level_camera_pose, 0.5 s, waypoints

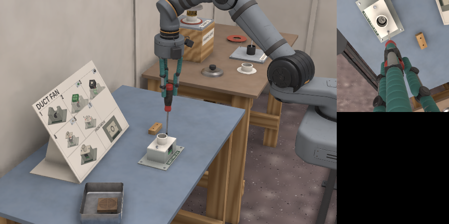R 12 733 1605, -1 100 1, -99 -1 15, 31. Base. Camera 1792, 1 45 89, 100 -2 0
R503683651499600501401499515031 B500500500

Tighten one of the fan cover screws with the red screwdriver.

R504684650500600501459499591000
